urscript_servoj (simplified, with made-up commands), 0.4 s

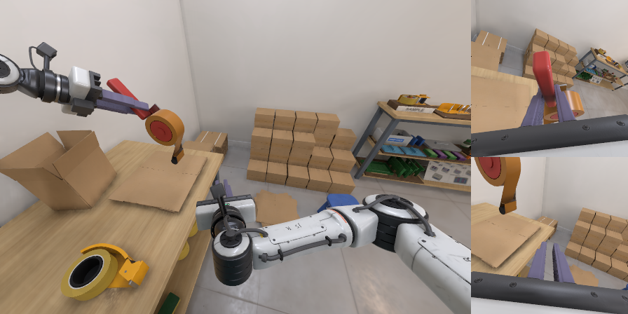R joints 66 10 -96 117 -3 -95 -90, 487 72 205, 90 21 -39, 23 -97 0, 14. L joints 89 71 -72 88 112 -53 19, 623 335 388, 67 -52 -53, -13 -79 60, 22. Torso joints 369. Base. Camera 157 6 589, 77 5 -63, 7 -100 0
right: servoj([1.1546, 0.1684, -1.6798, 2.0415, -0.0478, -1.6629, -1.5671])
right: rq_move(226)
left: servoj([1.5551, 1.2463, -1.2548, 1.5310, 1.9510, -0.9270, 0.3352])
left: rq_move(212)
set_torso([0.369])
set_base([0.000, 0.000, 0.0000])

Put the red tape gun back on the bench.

right: servoj([1.1542, 0.1637, -1.6799, 2.0372, -0.0484, -1.6644, -1.5670])
left: servoj([1.5507, 1.2506, -1.2514, 1.5291, 1.9628, -0.9246, 0.3291])
left: rq_move(255)
set_base([0.014, 0.000, -0.0159])
